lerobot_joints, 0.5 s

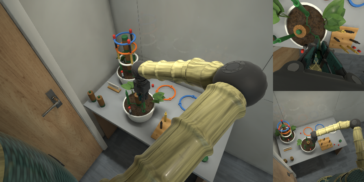R joints 101 24 57 100 -85 -60 87, 715 -17 253, 0 -1 -100, -25 -97 1, 11. Torso joints 802. Base. Camera 206 -347 1051, 52 38 -77, 49 -87 -10
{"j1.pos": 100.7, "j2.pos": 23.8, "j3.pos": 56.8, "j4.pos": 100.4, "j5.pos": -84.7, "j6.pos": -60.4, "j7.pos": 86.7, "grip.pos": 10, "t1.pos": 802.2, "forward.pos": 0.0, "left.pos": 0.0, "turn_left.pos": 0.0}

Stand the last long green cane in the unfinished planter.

{"j1.pos": 99.7, "j2.pos": 22.5, "j3.pos": 56.0, "j4.pos": 99.5, "j5.pos": -85.3, "j6.pos": -59.0, "j7.pos": 87.5, "grip.pos": 0, "t1.pos": 802.2, "forward.pos": 0.0, "left.pos": 0.0, "turn_left.pos": 0.0}
